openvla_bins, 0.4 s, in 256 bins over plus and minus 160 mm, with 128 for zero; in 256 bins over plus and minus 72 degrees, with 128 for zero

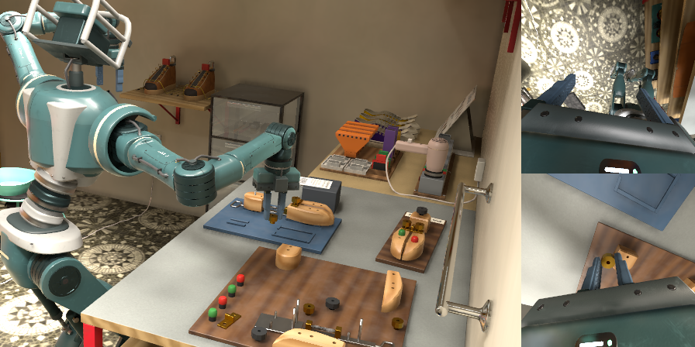R 32 105 1563, -8 94 32, 96 -2 28, 24. L -502 -295 2020, -7 94 32, 69 28 -66, 110. Base. Camera 728, 7 -94 -32

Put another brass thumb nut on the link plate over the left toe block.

156 98 208 133 64 107 42 128 128 128 128 128 128 255 128 128 128
